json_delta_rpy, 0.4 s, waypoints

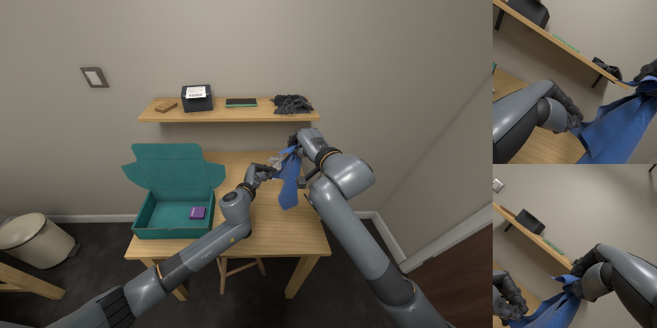R 596 -148 1111, 65 15 -75, 73 18 66, 0, tips 15 43 122, 24 56 124, 6 57 125, -13 51 121. L 613 -95 991, 41 -86 -31, -91 -40 -9, 0, tips 14 -44 123, 24 -50 125, 6 -51 126, -13 -47 121. Base. Head 0 42. Camera 134 0 1461, 74 0 -67, 0 -100 0

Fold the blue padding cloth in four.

{"right": {"position": {"x": 0.0, "y": -6.0, "z": -6.0}, "rotation": {"roll": -0.4, "pitch": 1.4, "yaw": 3.8}, "thumb": {"thumb_x": 3.1, "thumb_y": 8.3, "thumb_z": -3.2}, "index": {"index_x": -1.0, "index_y": -8.1, "index_z": -2.8}, "middle": {"middle_x": 0.0, "middle_y": -4.9, "middle_z": -2.0}, "ring": {"ring_x": -0.1, "ring_y": -0.1, "ring_z": 0.0}}, "left": {"position": {"x": 0.0, "y": 15.0, "z": 15.0}, "rotation": {"roll": 9.9, "pitch": 0.2, "yaw": -6.5}, "thumb": {"thumb_x": 6.8, "thumb_y": -28.3, "thumb_z": -13.6}, "index": {"index_x": -1.8, "index_y": 16.5, "index_z": -7.3}, "middle": {"middle_x": 0.0, "middle_y": 11.7, "middle_z": -6.2}, "ring": {"ring_x": -0.5, "ring_y": -0.5, "ring_z": 0.0}}, "base": {"forward": 0.4, "left": 0.0, "turn_left": 0.0}, "head": {"pan": -0.1, "tilt": 0.0}}
